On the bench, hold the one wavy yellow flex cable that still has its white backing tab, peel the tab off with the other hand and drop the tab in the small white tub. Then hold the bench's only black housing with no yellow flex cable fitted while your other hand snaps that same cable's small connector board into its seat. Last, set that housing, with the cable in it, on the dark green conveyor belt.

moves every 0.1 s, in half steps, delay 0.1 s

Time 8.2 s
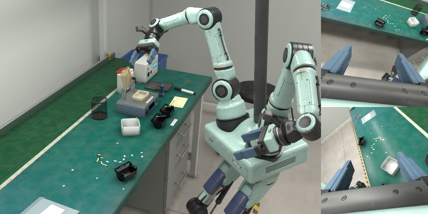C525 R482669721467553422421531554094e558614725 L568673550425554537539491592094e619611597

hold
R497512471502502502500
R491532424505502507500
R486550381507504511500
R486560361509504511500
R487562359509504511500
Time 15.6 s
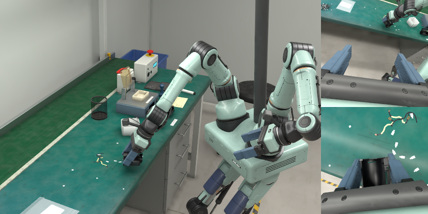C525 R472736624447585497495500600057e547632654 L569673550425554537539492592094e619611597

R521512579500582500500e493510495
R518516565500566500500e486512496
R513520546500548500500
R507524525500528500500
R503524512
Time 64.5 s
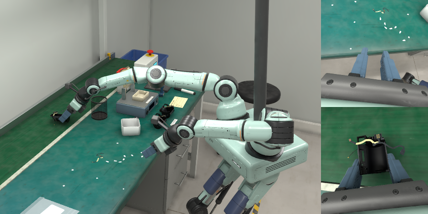C525 R391741718435576507515503599055e502682716 L495712599443571541558500581030e598657550

hold
R500500500500500500512
hold
hold
hold
hold
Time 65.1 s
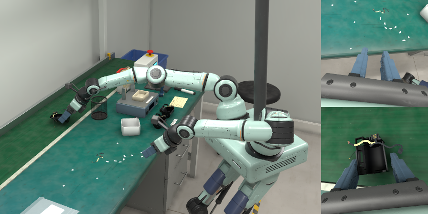C525 R391741718435576507515503599067e502683716 L495712599443571541558500581030e598657550

hold
R498476500
R498450500
R500430500
R506426499
R518422498
R537420496
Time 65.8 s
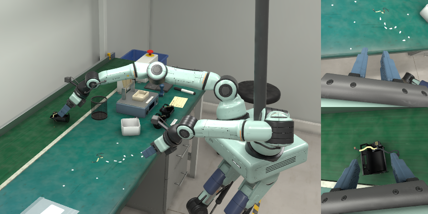C525 R391731718435576507515503599067e503677717 L495712599443571541558500581030e598657550

R559414497
R577414495
R587412494
R586418492
R563442495
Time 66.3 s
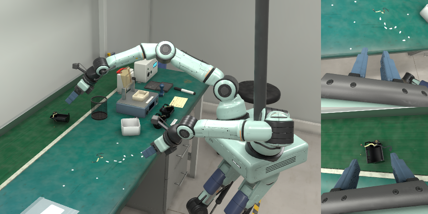C525 R402713717435576507515503599067e513652725 L495712599443571541558500581030e598658550

R533470496
hold
hold
hold
hold
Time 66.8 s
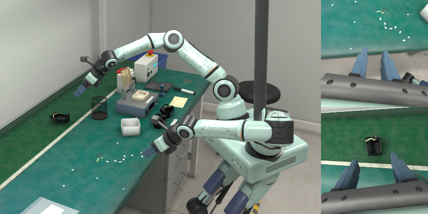C525 R410706716435576507515503599067e519642727 L495712599443571541558500581030e598658550

R500500500
hold
hold
hold
hold
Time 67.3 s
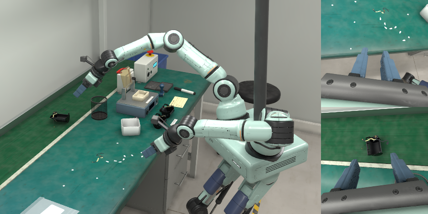C525 R410706716435576507515503599067e519642727 L495712599443571541558500581030e598657550

hold
hold
hold
hold
hold
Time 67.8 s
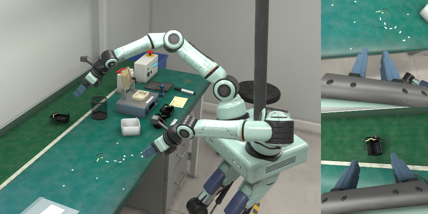C525 R410706716435576507515503599067e519642727 L495712599443571541558500581030e598657550

done
